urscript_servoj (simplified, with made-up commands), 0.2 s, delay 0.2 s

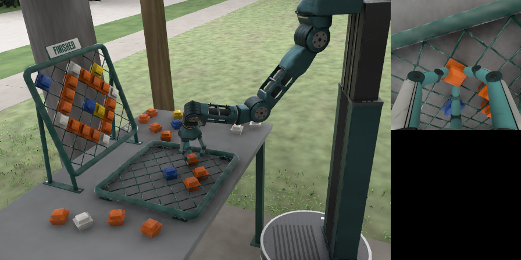R joints -22 35 70 -40 -99 -103, 562 119 45, 0 0 -100, -44 90 0, 36, tips 0 -25 151, 23 13 152, -23 14 151. Torso joints 645. Base. Camera 335 1429 803, 14 -89 -43, -99 -12 -7
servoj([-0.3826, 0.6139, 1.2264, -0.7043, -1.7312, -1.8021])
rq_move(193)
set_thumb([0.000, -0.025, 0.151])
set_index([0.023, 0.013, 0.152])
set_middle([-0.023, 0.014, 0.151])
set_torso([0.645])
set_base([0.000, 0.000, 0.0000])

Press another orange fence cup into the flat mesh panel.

servoj([-0.3817, 0.6247, 1.1258, -0.6968, -1.6637, -1.7465])
rq_move(218)
set_thumb([0.000, -0.007, 0.142])
set_index([-0.003, 0.000, 0.139])
set_middle([0.003, 0.000, 0.137])
